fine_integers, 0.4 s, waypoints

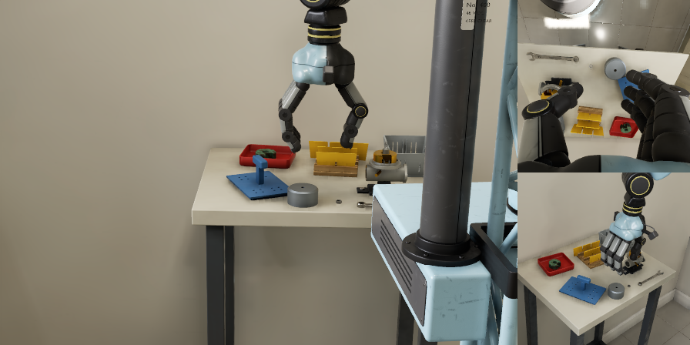R 591 242 987, 1 1 -100, 11 99 1, 73, tips 0 -49 176, 30 46 179, 0 47 178, -30 46 178. Camera -935 483 1426, 95 -8 -31, -8 -100 1
59111,24168,98708,1700,31304,95,7270,0,-4901,17595,3034,4648,17853,0,4699,17825,-3034,4642,17790

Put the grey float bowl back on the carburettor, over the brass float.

58128,27364,94816,-7402,30477,71,7208,0,-4851,17591,3034,4683,17857,0,4659,17821,-3034,4667,17859
